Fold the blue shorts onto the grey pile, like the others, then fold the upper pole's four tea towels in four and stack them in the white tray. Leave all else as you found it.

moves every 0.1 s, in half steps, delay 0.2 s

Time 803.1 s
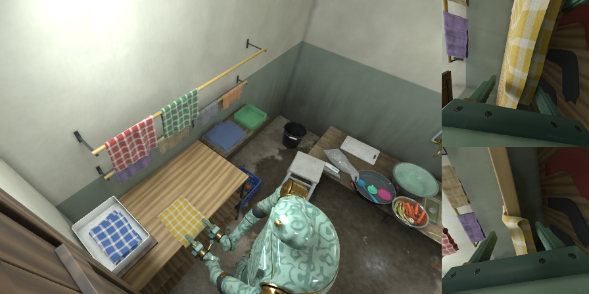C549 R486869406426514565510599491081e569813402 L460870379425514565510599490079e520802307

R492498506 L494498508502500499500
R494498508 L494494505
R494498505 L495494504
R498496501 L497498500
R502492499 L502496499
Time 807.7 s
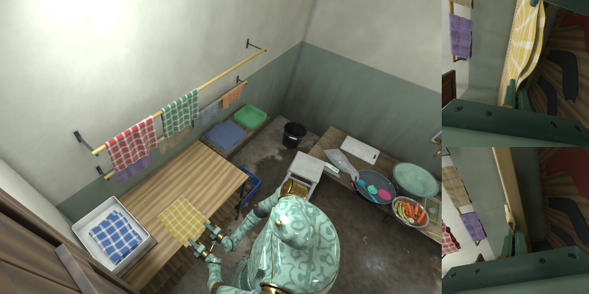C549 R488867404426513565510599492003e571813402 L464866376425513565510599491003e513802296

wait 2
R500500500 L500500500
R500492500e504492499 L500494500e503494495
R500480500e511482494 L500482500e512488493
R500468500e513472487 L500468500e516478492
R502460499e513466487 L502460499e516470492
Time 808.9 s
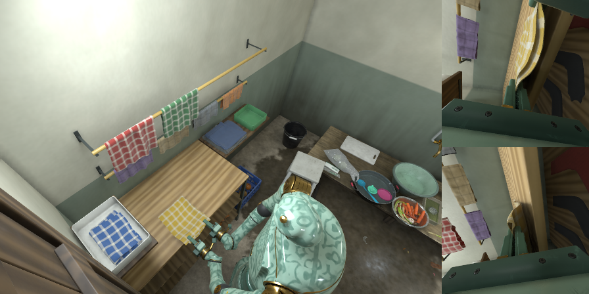C549 R488854404426514565511599491003e577802400 L464853376425514565510599491003e517792292

R500462500e505460491 L502460499e513462503
R503460500e504460492 L503460500e510460502
R502456499e506460495 L503458500e507460499
R500458500e505460493 L500458500e507462499
R500462500e502460490 L499460498e510462502
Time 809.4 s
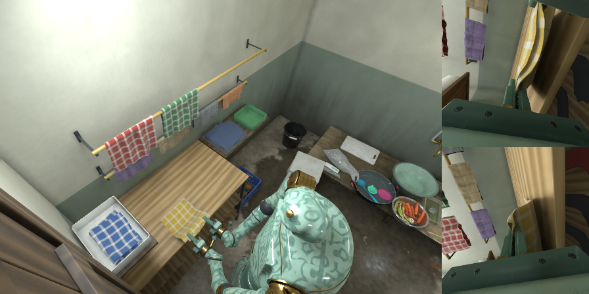C549 R488843404426514565511599491003e578791398 L464842376425513565510599491003e519781292

R502460499e504460492 L500460500e508462501
R502458499e505460493 L502460499e508462501
R500458500e505460493 L502460499e506460501
R500458500e503460495 L500458500e504460499
R500458500e503460495 L500458500e506462498
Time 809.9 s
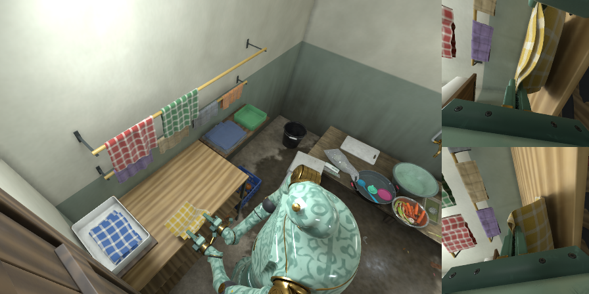C549 R488831403426514565511599491003e579780396 L464830376425514565510599491003e521771292

R500460500e503460495 L500460500e507462499
R503462500e502460493 L502462499e507462502
R503460500e504460492 L503460500e507460502
R500458500e504458492 L501458502e506460501
R500460500e504460492 L500458500e504462499
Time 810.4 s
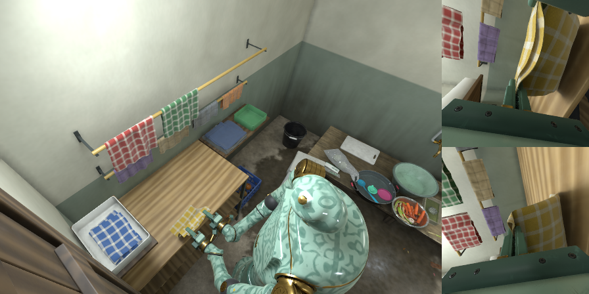C549 R488821404426514565511599492003e580769394 L464820376425514565510599491003e523760292

R500460500e504460492 L500460500e507462499
R502466499e500460490 L500466500e509462508
R502474499e496462485 L502476499e514464517
R500484500e498476488 L502486499e510478510
R500494500e502492493 Le504494502
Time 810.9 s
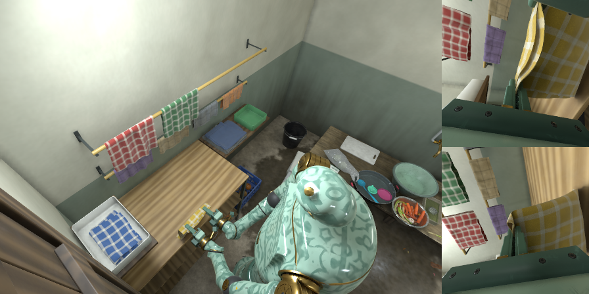C549 R488811404426514565511599491003e580759392 L464810376425513565510599491003e525750294

hold
hold
hold
hold
hold
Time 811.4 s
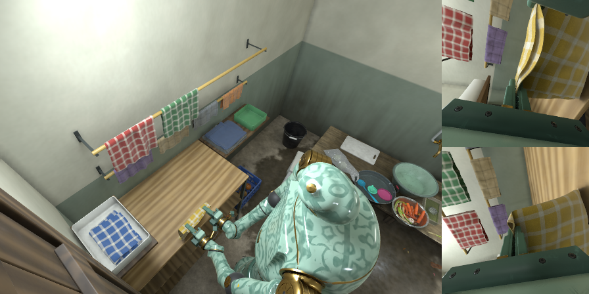C549 R488810404426514565511599491003e581758391 L464809376425514565510599491003e526749295

hold
L500498500e487492503
Le479486506
L498498501e479484509
Le480484511
Le483486511
Le484486513
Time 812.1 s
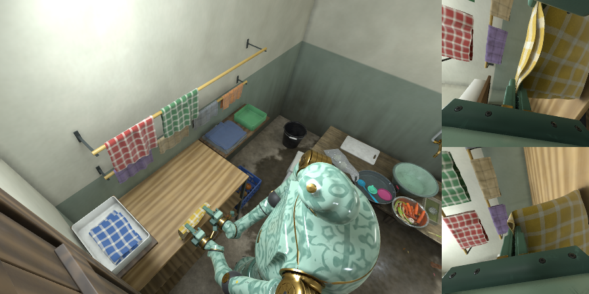C549 R488810404426514565511599491003e581758391 L464809376425513565510599491003e521746297

R500498500497500500500 L500496500e483484511
R494488505495498494500 L496488501495496494500e468480492
R488474510491494489500 L494476502490492488500e454474475
R480462514487488484500 L491462505488488482500
R477456516484484480500 L491454508485486479500
